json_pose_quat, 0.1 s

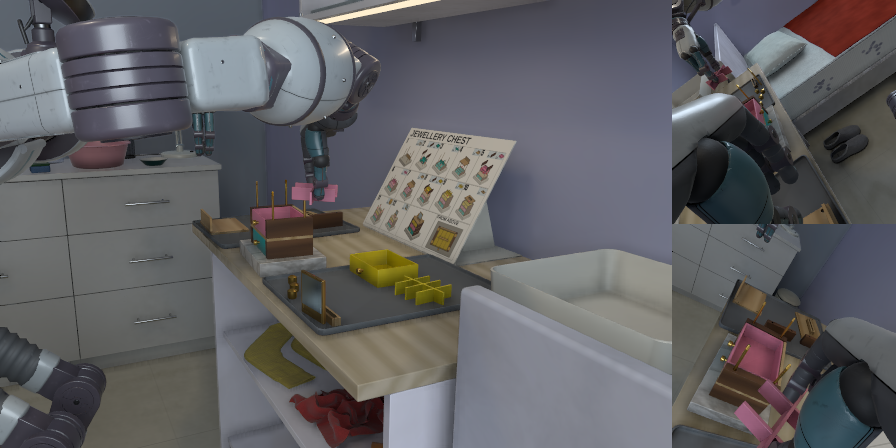R 661 -90 198, -3 10 -99, -7 99 10, 26, tips 21 26 153, 22 89 154, 8 56 79. L 422 393 221, 1 -5 -100, -22 97 -5, 23, tips 21 -37 153, 33 -80 155, 9 -80 154. Base. Camera 529 -1208 388, 15 96 -23, 99 -15 0
{"right": {"position": [0.661, -0.090, 0.198], "rotation": [0.015, 0.036, -0.998, -0.050], "gripper": 0.026, "thumb": [0.021, 0.026, 0.153], "index": [0.022, 0.089, 0.154], "middle": [0.008, 0.056, 0.079]}, "left": {"position": [0.422, 0.393, 0.221], "rotation": [0.000, 0.111, -0.994, 0.026], "gripper": 0.023, "thumb": [0.021, -0.037, 0.153], "index": [0.033, -0.080, 0.155], "middle": [0.009, -0.080, 0.154]}, "base": [0.000, 0.000, 0.000]}

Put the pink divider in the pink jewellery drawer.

{"right": {"position": [0.641, -0.035, 0.223], "rotation": [0.030, 0.114, -0.991, -0.060], "gripper": 0.011, "thumb": [0.022, 0.043, 0.150], "index": [0.024, 0.073, 0.151]}, "left": {"rotation": [0.000, 0.111, -0.993, 0.027], "thumb": [0.021, -0.036, 0.153], "middle": [0.009, -0.081, 0.154]}}
